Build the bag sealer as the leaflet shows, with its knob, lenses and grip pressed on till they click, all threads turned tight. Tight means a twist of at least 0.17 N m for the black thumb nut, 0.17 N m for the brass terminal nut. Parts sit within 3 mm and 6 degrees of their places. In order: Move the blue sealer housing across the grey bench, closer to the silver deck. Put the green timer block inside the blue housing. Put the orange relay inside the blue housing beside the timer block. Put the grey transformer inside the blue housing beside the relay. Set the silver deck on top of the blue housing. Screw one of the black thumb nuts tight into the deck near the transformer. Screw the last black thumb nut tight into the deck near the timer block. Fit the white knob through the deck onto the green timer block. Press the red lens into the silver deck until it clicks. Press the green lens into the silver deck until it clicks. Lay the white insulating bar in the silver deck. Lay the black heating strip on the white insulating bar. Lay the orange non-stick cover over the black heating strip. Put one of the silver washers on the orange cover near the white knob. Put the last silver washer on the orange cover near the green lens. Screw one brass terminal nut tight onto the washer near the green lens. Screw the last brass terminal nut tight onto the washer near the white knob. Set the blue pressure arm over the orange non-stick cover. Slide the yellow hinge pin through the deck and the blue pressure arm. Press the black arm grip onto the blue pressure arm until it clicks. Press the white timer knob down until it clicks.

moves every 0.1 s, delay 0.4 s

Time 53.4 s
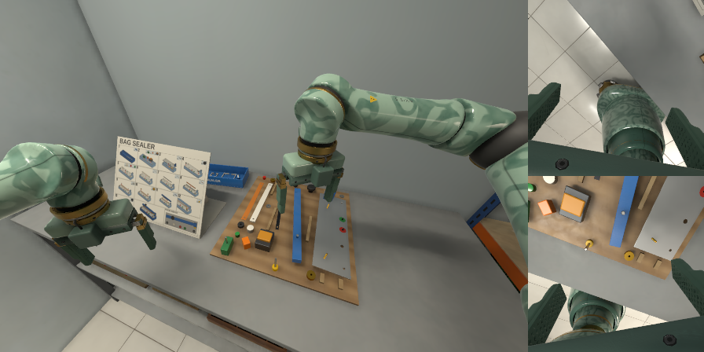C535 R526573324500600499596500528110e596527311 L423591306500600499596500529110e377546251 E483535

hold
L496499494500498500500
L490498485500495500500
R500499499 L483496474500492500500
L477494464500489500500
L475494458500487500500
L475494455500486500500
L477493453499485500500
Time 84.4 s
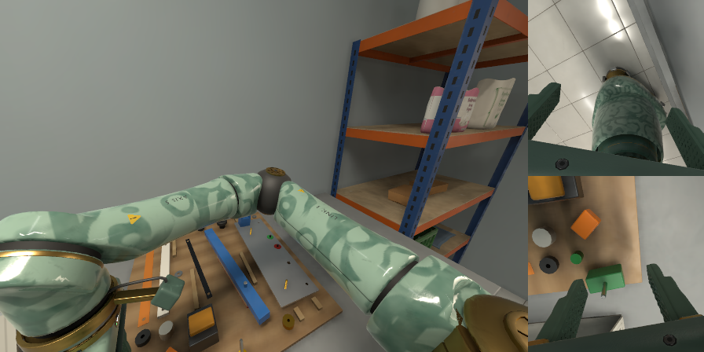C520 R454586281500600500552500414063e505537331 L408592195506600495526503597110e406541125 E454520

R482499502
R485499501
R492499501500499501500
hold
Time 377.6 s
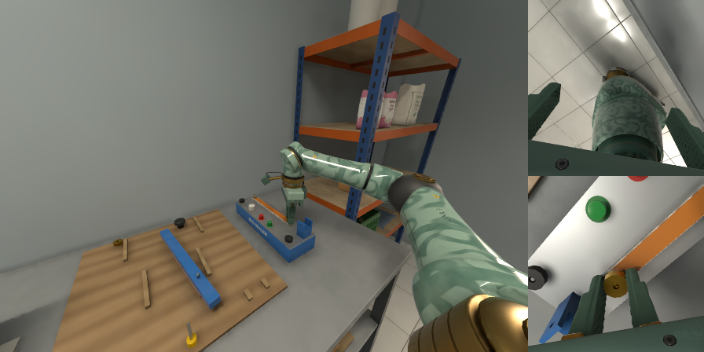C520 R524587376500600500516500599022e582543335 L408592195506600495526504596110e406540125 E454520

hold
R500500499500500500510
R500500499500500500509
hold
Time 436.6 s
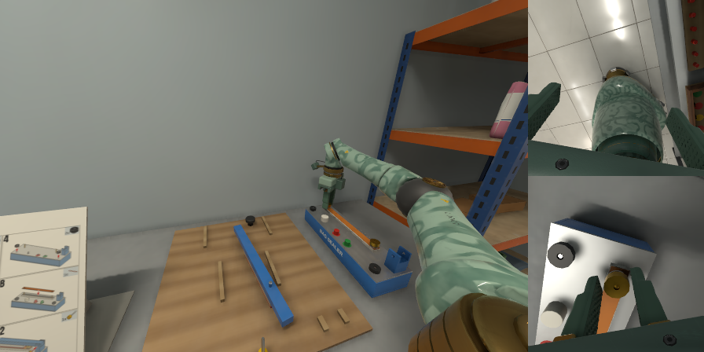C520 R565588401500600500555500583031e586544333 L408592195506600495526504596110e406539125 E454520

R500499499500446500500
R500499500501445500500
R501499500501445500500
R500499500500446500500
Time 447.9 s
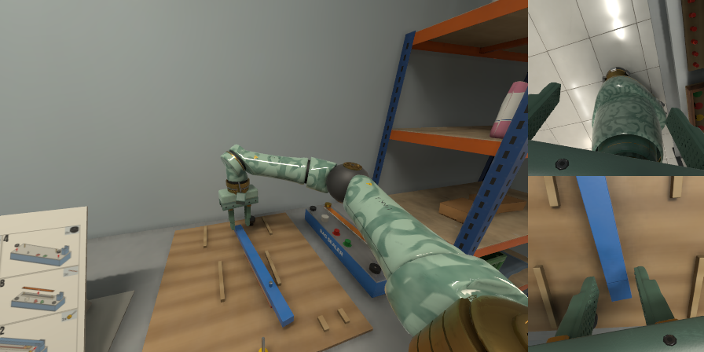C520 R484590369500600500409501458039e551539343 L408592195506600495526504596110e406539125 E454520

R501506500
hold
R500499499
R500499499500500500462
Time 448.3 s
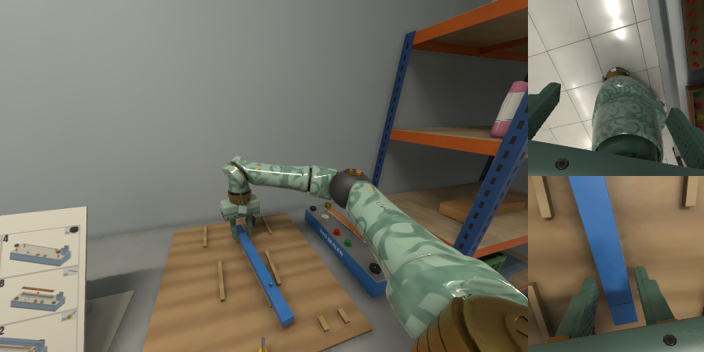C520 R485597368501600500409501458039e552543343 L408592195506600495526504596110e406539125 E454520

hold
hold
hold
hold
R500493500
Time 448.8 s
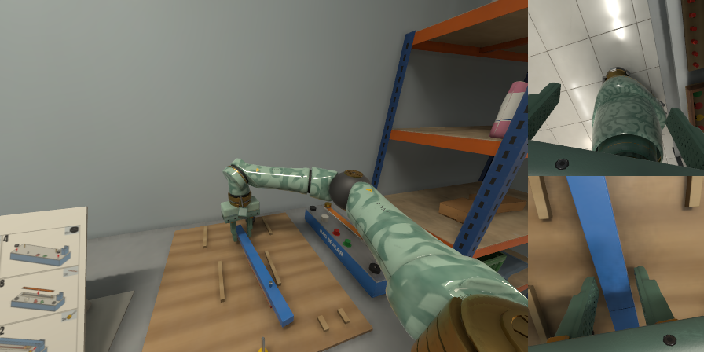C520 R485598368501600500409500458026e552543343 L408592195506600495526504596110e406539125 E454520

R500485500
R501474499
R501465498
R500460498
R500461499
R501470499
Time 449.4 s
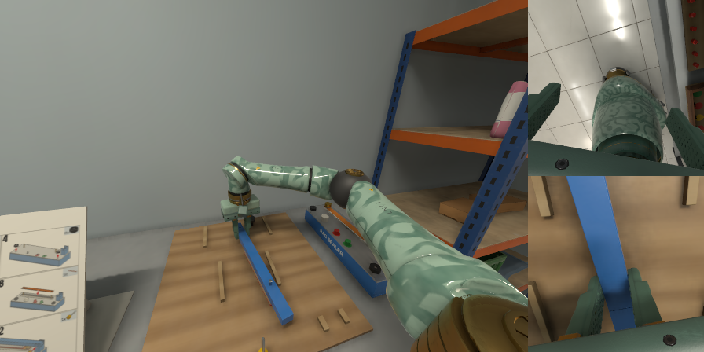C520 R484594368500600501409501458026e552540343 L408592195506600495526504596110e406539125 E454520

R501480499
R501489499
hold
hold
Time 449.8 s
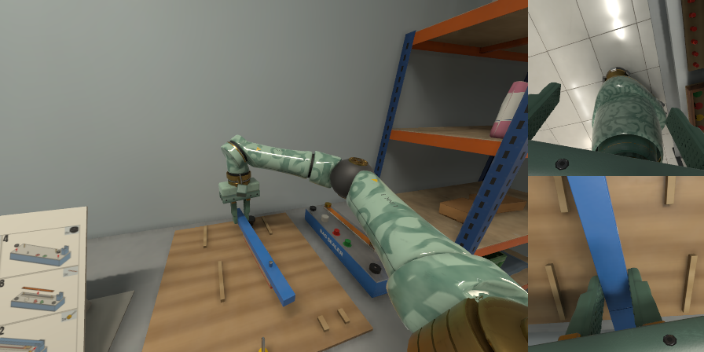C520 R484578368500600501409500458026e551533342 L408592195506600495526504596110e406539125 E454520

R500499499498500500500
hold
hold
R501498499499500499500
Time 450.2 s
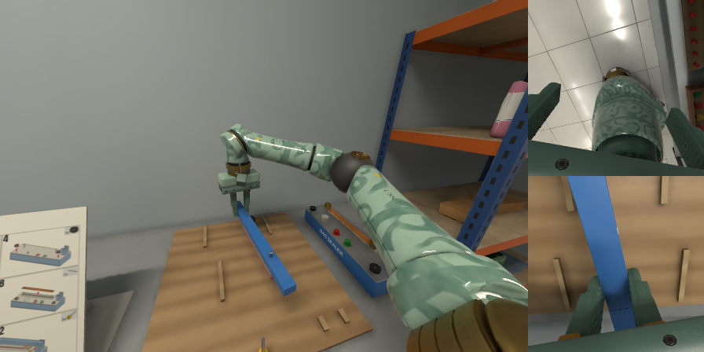C520 R484574368500600501409501458026e551531342 L408592195506600495526504596110e406539125 E454520

hold
R502492499
R504481497
R508476494499503499500
R514480491499508499500
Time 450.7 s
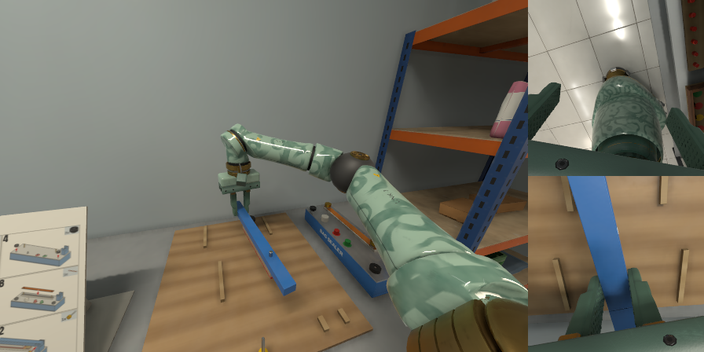C520 R484574368500600500409500458026e550531342 L408592195506600495526504596110e406539125 E454520

R517489490499513500500
R515495491498517500500
R513498492498518499500
R512498492498518499500
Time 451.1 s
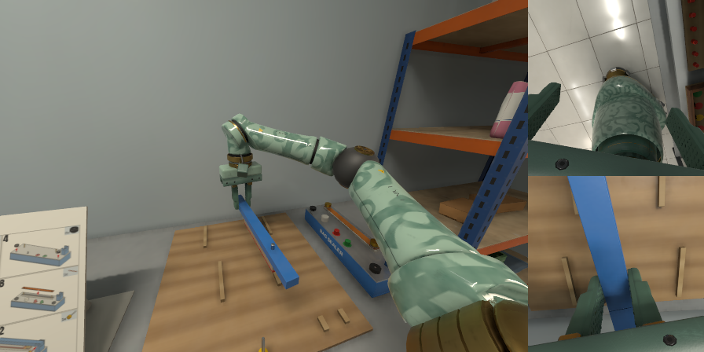C520 R488567366500600500407501464026e553528341 L408592195506600495526504596110e406539125 E454520

R512498492499518499500
R512499492498518499500
R512499492498518500500
R512498493499518500500
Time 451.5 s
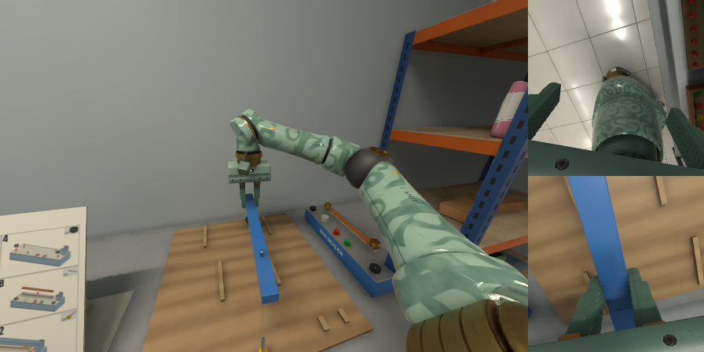C520 R493566363500600500400500490026e559529340 L408592195506600495526504596110e406539125 E454520

R512498493499518500500
R511499492498517500500
R512499492498517500500
R512498492498518500500
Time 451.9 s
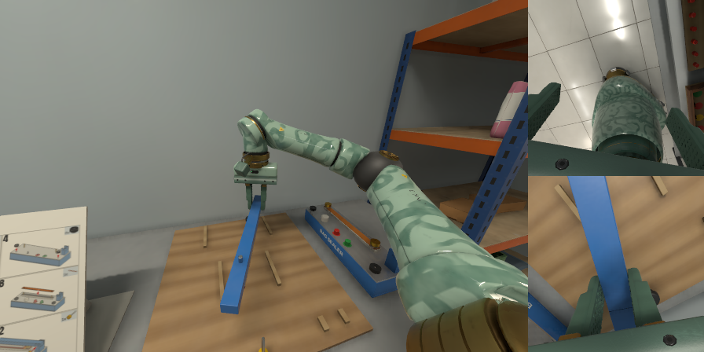C520 R498566360500600500402500519026e564531340 L408592195506600495526504596110e406539125 E454520

R512498492498518500500e512501498
R511499492498518500500e512501496
R511499493499518501500
R512498493499517501500
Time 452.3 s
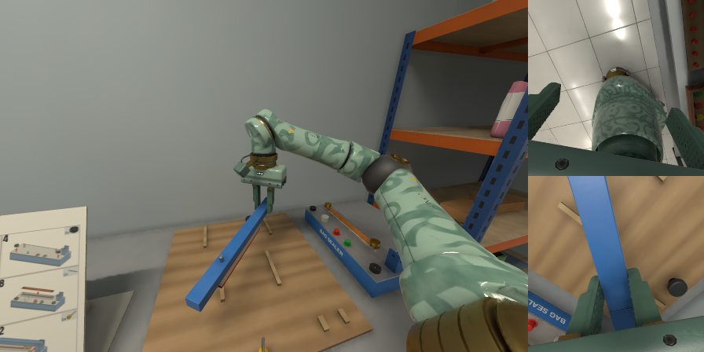C520 R503566357501600500411500545026e569533339 L408592195506600495526504596110e406539125 E454520

R512498493498517501500
R511498492498518501500
R512499492499518501500
R512499492499518501500
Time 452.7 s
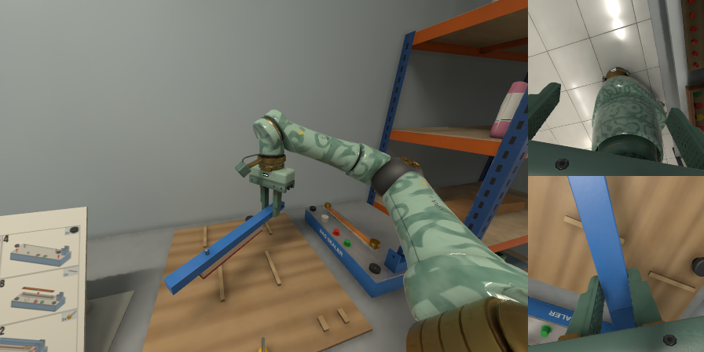C520 R508566354500600500427500568026e574534338 L408592195506600495526504596110e406539125 E454520

R511498492498518501500
R511498493498518501500
R509498495499514501500
hold
